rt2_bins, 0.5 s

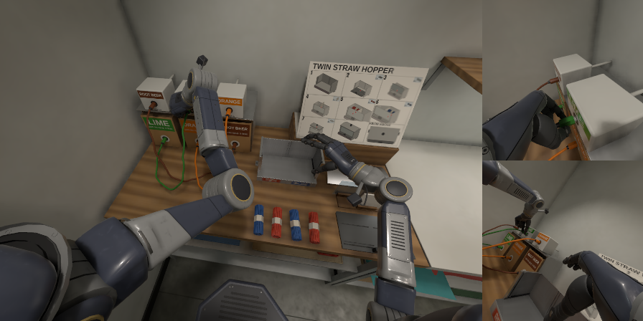R 542 -164 206, 48 57 -67, 53 42 74, 96, tips 15 -12 123, 21 106 124, 4 106 125, -13 107 122, -28 104 102. L 674 295 250, 48 0 -88, 0 -100 0, 3, tips 14 -35 123, 16 -60 125, 7 -45 62, -10 -43 56, -22 -42 51. Base. Camera 106 11 675, 63 9 -77, 14 -99 0

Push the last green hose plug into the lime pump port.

0 128 128 128 128 128 128 0 128 128 128 128 128 128 128 128 128 128 128 128 128 128 128 134 127 128 128 128 128 255 127 127 128 128 128 128 128 128 128 128 128 128 128 128 128 128 128 128
